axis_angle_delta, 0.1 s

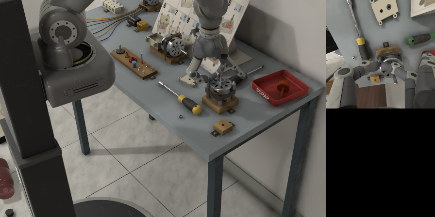R 507 -10 99, 0 0 -100, 100 -9 0, 2, tips 0 -15 158, 30 114 166, 0 10 160, -30 114 166. Camera -217 -1133 1046, 34 70 -62, 88 -47 -4

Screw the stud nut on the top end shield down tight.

position: 0.0 0.0 0.0; rotation: 0.00 0.00 1.00 2.0; gripper: 0.0; thumb: 0.0 0.1 0.0; index: 0.0 -0.1 0.0; middle: 0.0 -0.1 0.0; ring: 0.0 0.2 -0.1
